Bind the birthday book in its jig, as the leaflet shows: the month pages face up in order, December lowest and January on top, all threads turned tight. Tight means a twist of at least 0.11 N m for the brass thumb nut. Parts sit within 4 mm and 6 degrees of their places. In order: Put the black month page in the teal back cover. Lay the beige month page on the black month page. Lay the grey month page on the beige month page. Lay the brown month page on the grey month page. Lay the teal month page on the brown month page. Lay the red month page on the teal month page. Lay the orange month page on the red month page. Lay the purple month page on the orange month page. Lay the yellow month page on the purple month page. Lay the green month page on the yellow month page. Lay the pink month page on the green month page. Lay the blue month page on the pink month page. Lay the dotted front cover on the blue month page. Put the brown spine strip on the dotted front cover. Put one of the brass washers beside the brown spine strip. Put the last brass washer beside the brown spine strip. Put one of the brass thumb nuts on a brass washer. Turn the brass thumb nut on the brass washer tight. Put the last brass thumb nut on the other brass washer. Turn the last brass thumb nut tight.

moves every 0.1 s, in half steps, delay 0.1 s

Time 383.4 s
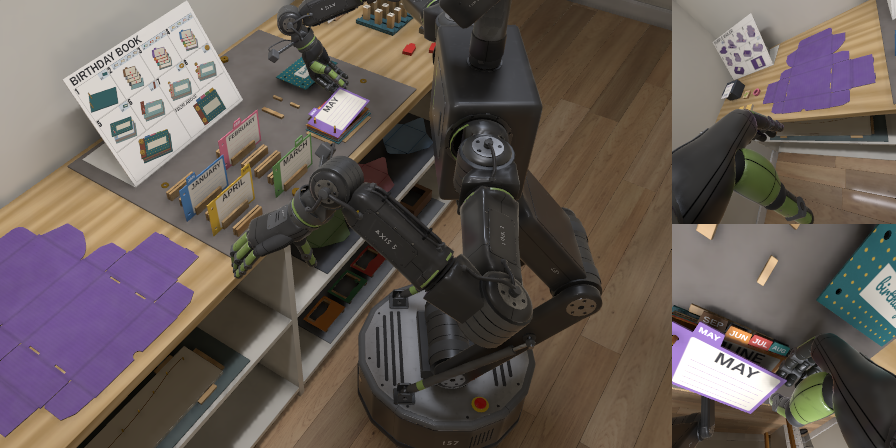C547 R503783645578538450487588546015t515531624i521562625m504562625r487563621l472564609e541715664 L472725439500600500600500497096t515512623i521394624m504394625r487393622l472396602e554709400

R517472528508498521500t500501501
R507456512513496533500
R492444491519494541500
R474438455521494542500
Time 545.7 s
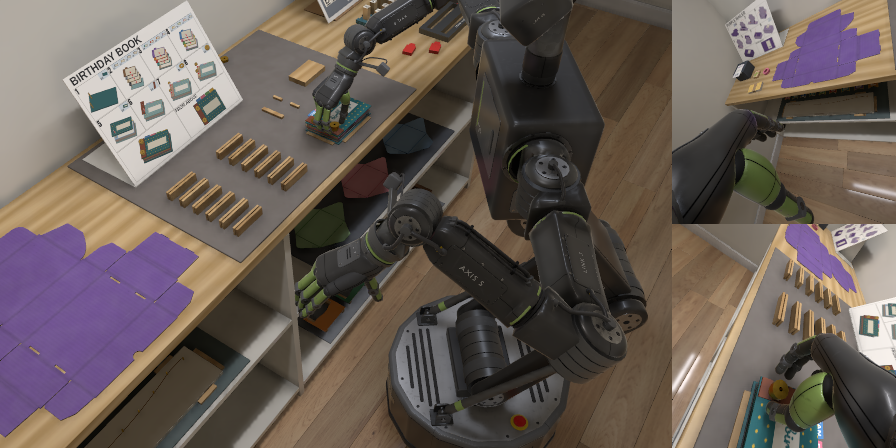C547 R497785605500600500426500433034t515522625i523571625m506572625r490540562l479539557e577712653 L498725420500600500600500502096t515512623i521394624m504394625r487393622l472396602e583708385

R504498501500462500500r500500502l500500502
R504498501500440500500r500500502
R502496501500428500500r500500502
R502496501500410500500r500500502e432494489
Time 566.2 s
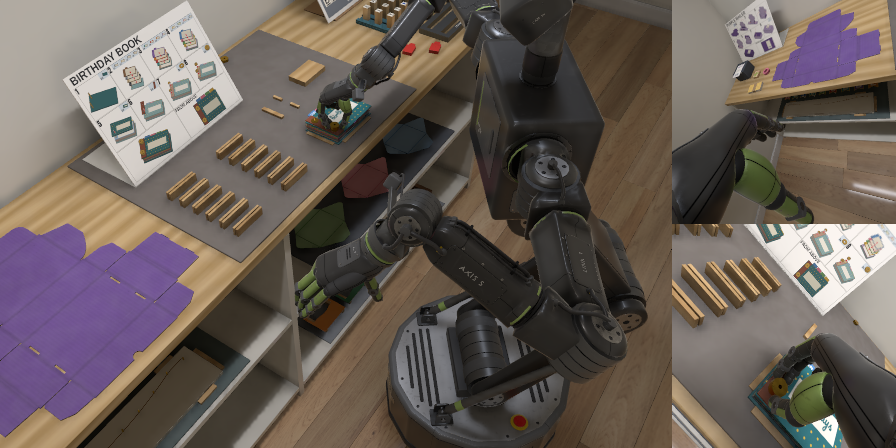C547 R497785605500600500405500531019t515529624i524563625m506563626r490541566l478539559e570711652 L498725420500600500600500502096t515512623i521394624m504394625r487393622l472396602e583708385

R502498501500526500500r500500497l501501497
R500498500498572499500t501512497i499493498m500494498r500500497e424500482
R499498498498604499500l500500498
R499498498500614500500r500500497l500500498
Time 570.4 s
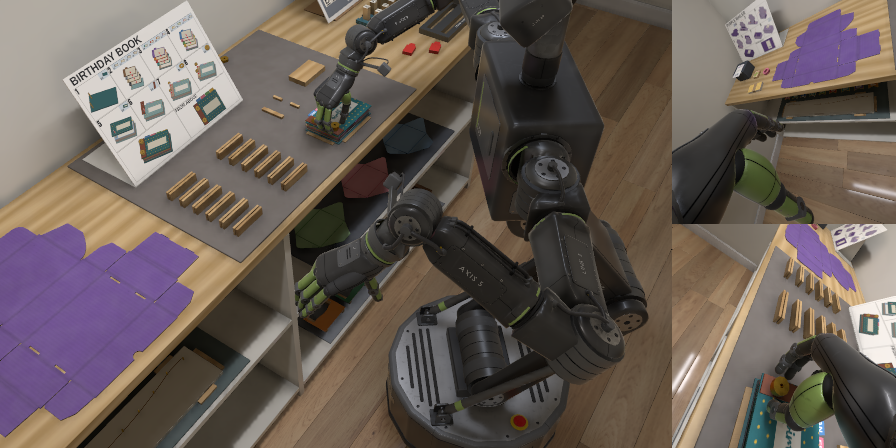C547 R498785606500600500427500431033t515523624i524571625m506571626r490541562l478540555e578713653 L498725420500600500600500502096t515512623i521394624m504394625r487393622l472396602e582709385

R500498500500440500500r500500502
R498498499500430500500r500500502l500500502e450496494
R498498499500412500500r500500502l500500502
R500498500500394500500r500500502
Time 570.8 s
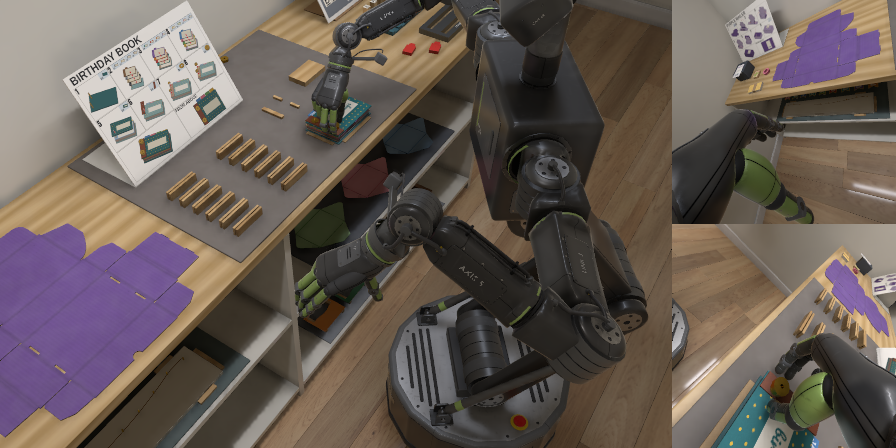C547 R497785606500600500472500404033t515523624i524571625m506571626r490541565l478540557e568713651 L498725420500600500600500502096t515512623i521394624m504394625r487393622l472396602e583708385

R501500498500386500500r500499501l501500502e403504470
R499498498500384500500r500499501
R498498499502384499500l501500501
R500500500502384499500e412498452
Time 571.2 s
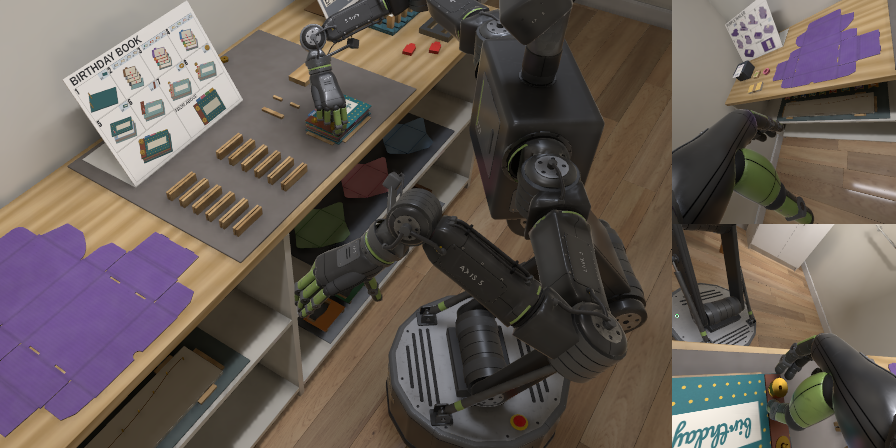C547 R497785606499600499555500416033t515523624i524571625m506571626r490540566l479540559e548714643 L498726420500600500600500502096t515512623i521394624m504394625r487393622l472396602e583708385

R502500501502384501500
R502498501502382501500
R502498501504382501500
R500498500504384501500
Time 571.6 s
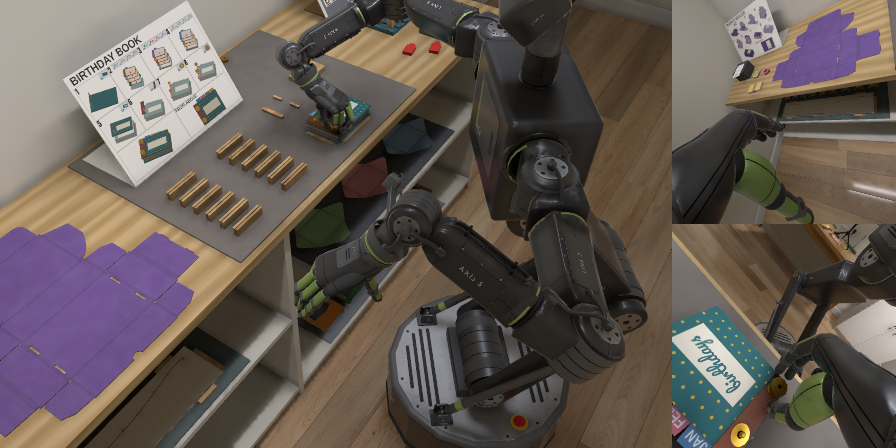C547 R497785605500600499599500489033t515523624i524571625m506571626r490540566l479540559e534713634 L498726420500600500600500502096t515512623i521394624m504394625r487393622l472396602e583708385

R502498501504384501500e471484477
R502498501504384501500
R500498500502384501500
R500500500502384501500
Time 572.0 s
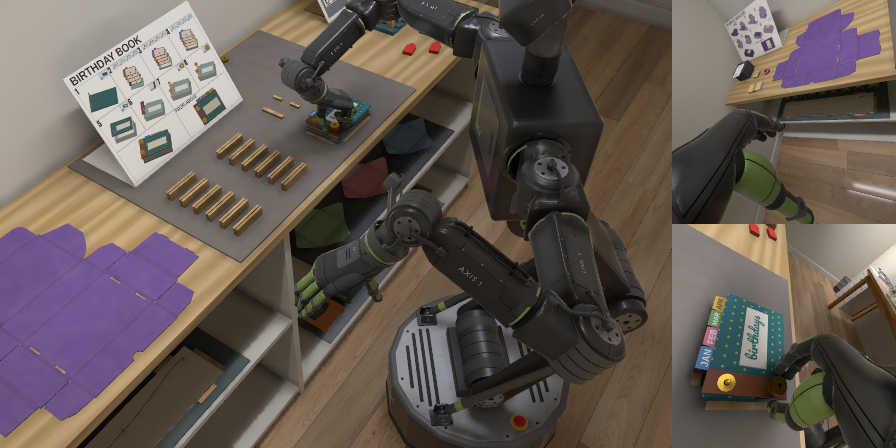C547 R497785605500600499573500569033t515523624i524571625m506571626r490540566l479540559e531710631 L498726420500600500600500502096t515512623i521394624m504394625r487393622l472396602e583708385

R501498502502384501500e518482516
R503498503502386501500
R502498501500386500500
R502498501500386500500e559484542
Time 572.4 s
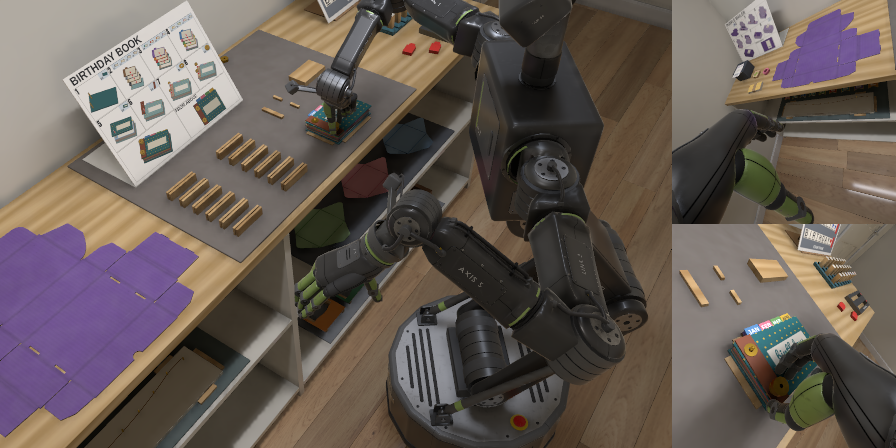C547 R497785605500600500494500600033t515523624i524571625m506571626r490540566l479540559e538707637 L498726420500600500600500502096t515512623i521394624m504394625r487393622l472396602e582709385

R502498501500386500500e582504553
R502498501500384500500
R505500504501386502500e627528558
R503498505501392502500
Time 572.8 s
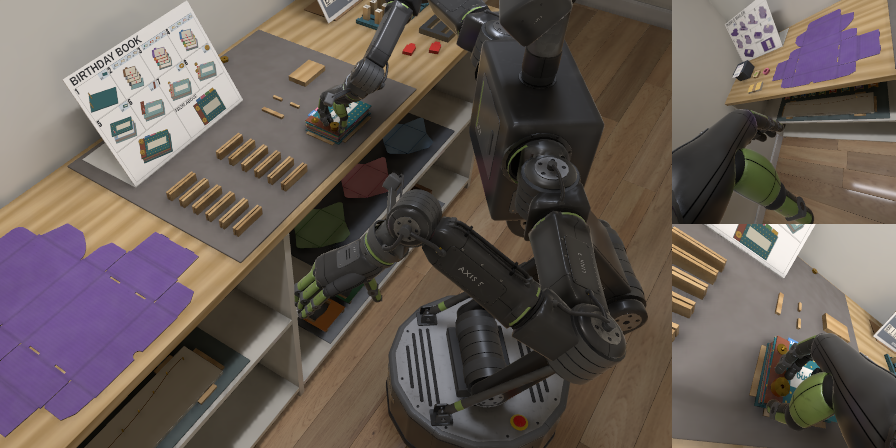C547 R497786605501600500420501560033t515523624i524571625m506571626r490540566l479540559e559709648 L498726420500600500600500502096t515512623i521394624m504394625r487393622l472396602e583708385

R503498505501428502500
R499496504499472502500
hold
hold
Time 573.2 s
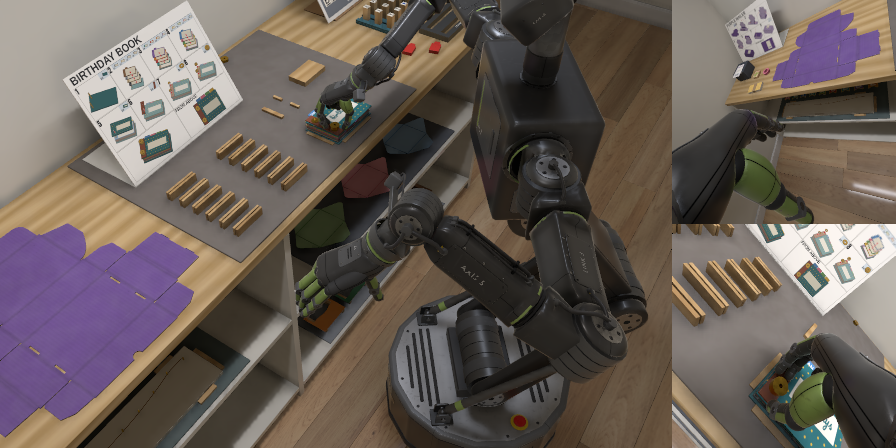C547 R498785605500600500405500531033t515523624i524571625m506571626r490540566l479540559e570711652 L499725420500600500600500502096t515512623i521394624m504394625r487393622l472396602e583708385

hold
hold
Rt500506500i500495500m500494500
hold
Ri500495500m500494500
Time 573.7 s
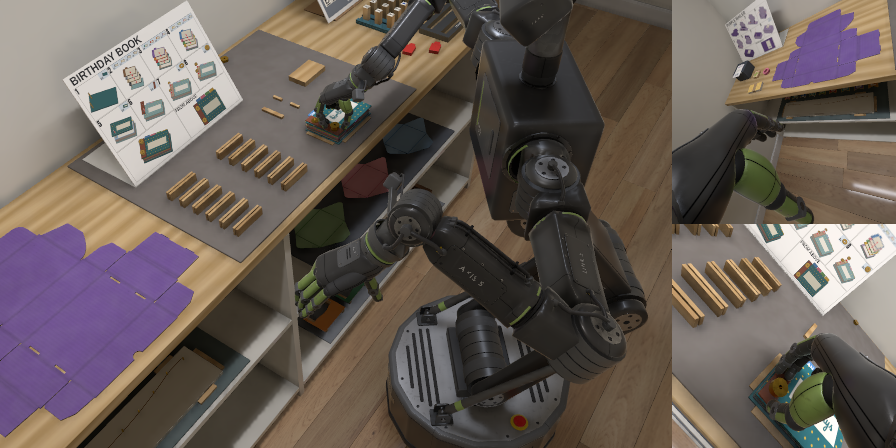C547 R497785605500600500405500532028t515525625i524568625m506569626r490540566l479540559e570711652 L498725420500600500600500502096t515512623i521394624m504394625r487393622l472396602e583708385

Rt500505500i500495500m500494500
Rt500504500i500495500m500494500
Rt500504500i500495500m500494500
Rt500502499i500499499m500498499
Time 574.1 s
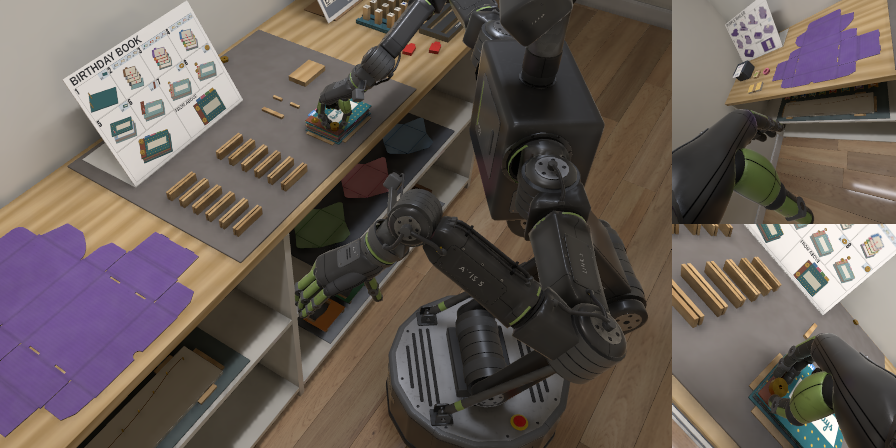C547 R497785605500600500405500532018t515529625i524563626m506563626r490540566l479540559e570711652 L498725420500600500600500502096t515512623i521394624m504394625r487393622l472396602e583708385

Rt501507498i499497499m500496498r500500499l500500499
Rt501512496i499495498m500495497r500500497l500500497
Rt501514496i499494498m500493497
R502498501500518500500r500500497
R501498498498562499500i499494498m500493497r500500497l501501498e436502484 Le502500501
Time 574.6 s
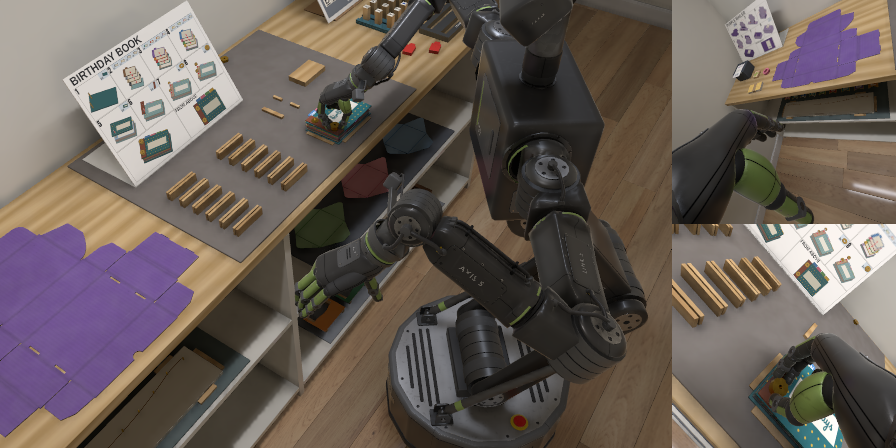C547 R498785606500600500407500537016t515531624i524562625m506562626r490540563l479540557e568711651 L498725420500600500600500502096t515512623i521394624m504394625r487393622l472396602e583708385

R499500498498598499500t501509498i499496499m500495498l501501498
R499500496500614500500t502510498i499495499m500494498r500500497l501501498
R499498496500616500500t503512497m500493497r500500497l500500498e385496446
R499500498500616500500t503513496i499494498l500500498
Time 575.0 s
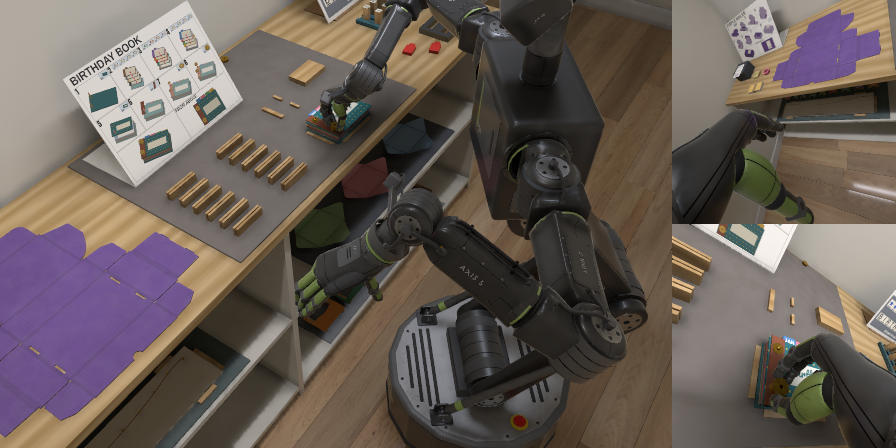C547 R497785606500600499461501592016t514531624i524562625m506563626r490540560l479541554e546711643 L498725420500600500600500502096t515512623i521394624m504394625r487393622l472396602e583708385

R501500498500616500500r500501497l500500498
R502500499499618498500l500501498e438498455
R502500499499618498500m499492497e449484460
R500500500500616500500e463482469 Le502498501
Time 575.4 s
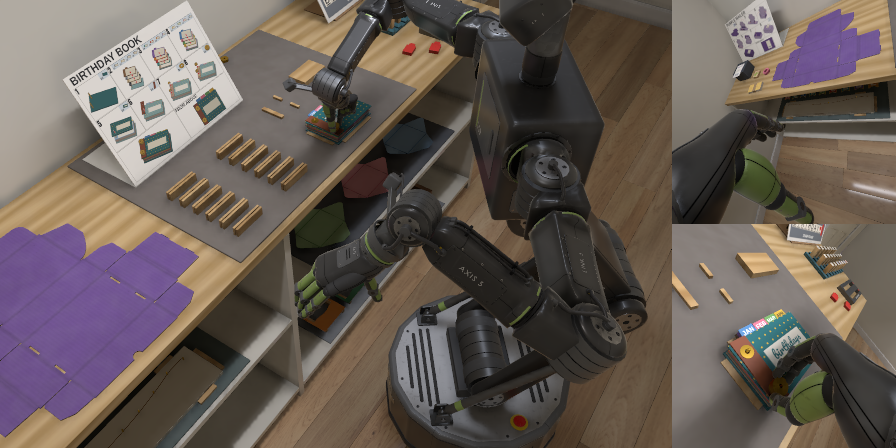C547 R497785605500600500546500589016t515532624i525563625m506563625r490541557l479541552e533710633 L498726420500600500600500502096t515512623i521394624m504394625r487393622l472396602e583708385

R502500501500614500500t502512497i498493498r499501499
R502498501498616499500e496508499
R502500501498616501500
R502500501498614501500
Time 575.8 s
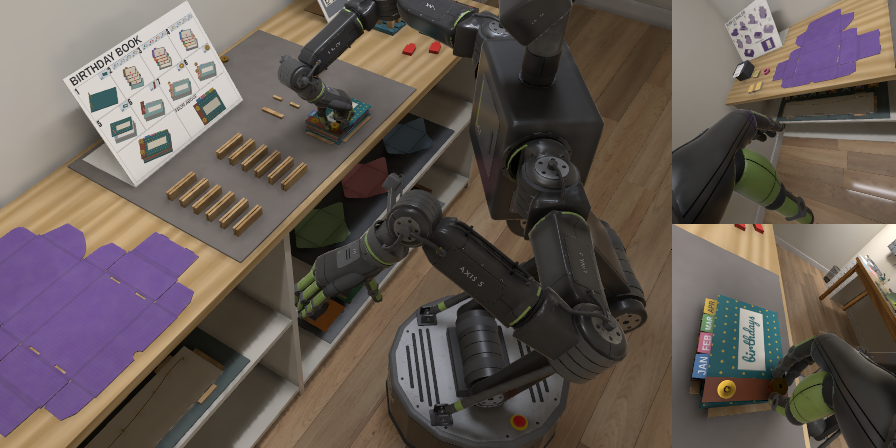C547 R497785605500600500598500522016t516531624i524563625m505562625r490542557l478542551e531711632 L498726420500600500600500502096t515512623i521394624m504394625r487393622l472396602e583708385

R503500503498614499500t500512496m500494498r500502499l500500499
R504500501498616499500
R504500501500616500500
R504500501499614502500
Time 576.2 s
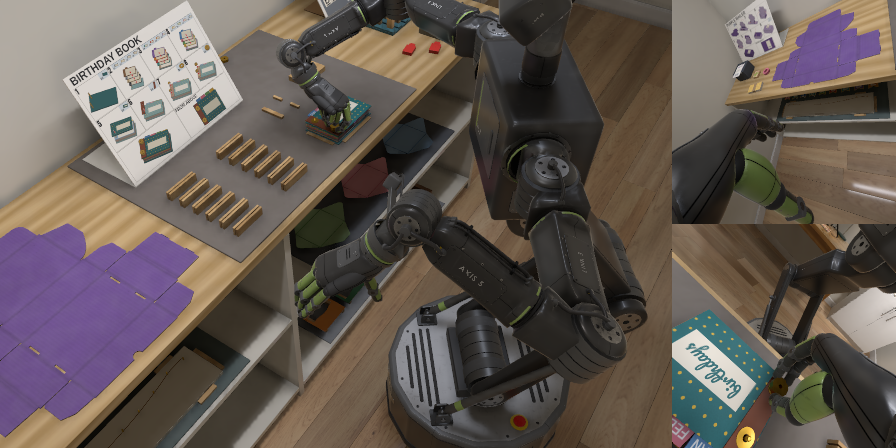C547 R497786606500600500580500439016t515531624i524562625m505561625r490543556l478542551e541714639 L498725420500600500600500502096t515512623i521394624m504394625r487393622l472396602e583708385

R504500501499614502500
R504500501499614502500
R504500501499616502500
R504500501499616502500
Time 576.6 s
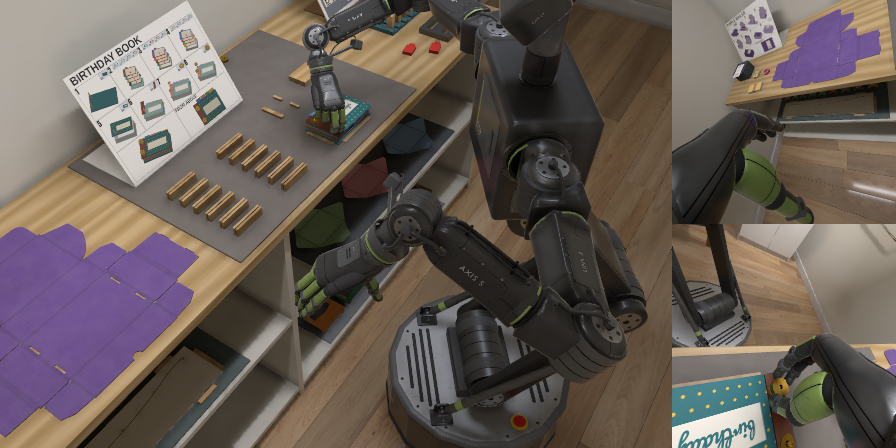C547 R497786606500600500505500400016t515531624i524562625m505561625r490543556l478542551e560714649 L498725420500600500600500502096t515512623i521394624m504394625r487393622l472396602e583708385

R504500501499608502500
R504500501499590502500
R504500501499576502500
R502500501500566500500
